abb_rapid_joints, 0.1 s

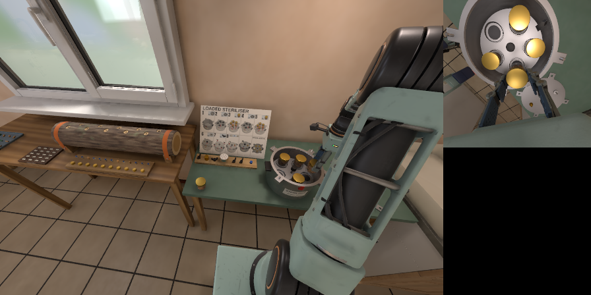R joints 20 29 -12 99 7 53 -105, 468 -243 193, 0 0 -100, 94 -33 0, 50. Torso joints 366. Base. Camera 1 143 724, 70 7 -71, 11 -99 0
MoveAbsJ [19.8,29.1,-11.9,99.0,7.1,52.6,-105.2], vmax, fine, tool0;
g_MoveTo 50.4;
Set_torso [366.0];
Set_base [0.0,0.0,0.0];

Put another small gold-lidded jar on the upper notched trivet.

MoveAbsJ [20.4,32.1,-11.1,100.7,7.8,47.9,-105.7], vmax, fine, tool0;
g_MoveTo 40.6;
Set_base [0.0,-0.2,0.0];
